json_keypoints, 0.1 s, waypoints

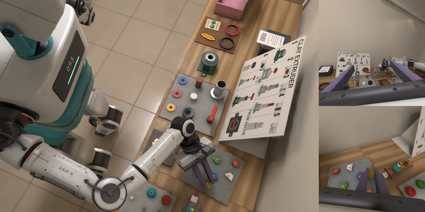R 633 -203 60, 49 -49 -72, -71 -70 -1, 21. L 266 320 391, 81 -58 -7, -53 -78 33, 128. Base. Camera 481 -360 1011, -7 40 -91, 98 19 1
{"right": {"points": [573.6, -143.9, 145.9, 647.4, -188.1, 59.8, 618.0, -217.2, 59.4]}, "left": {"points": [168.7, 390.4, 399.3, 226.4, 262.7, 415.2, 305.3, 378.1, 366.7]}, "base": [0.0, 0.0, 0.000]}

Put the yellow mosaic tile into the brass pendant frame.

{"right": {"points": [521.8, -110.5, 152.7, 591.0, -159.5, 66.0, 565.4, -183.4, 66.1]}, "left": {"points": [167.9, 391.3, 399.7, 225.6, 263.6, 415.6, 304.5, 379.1, 367.0]}}
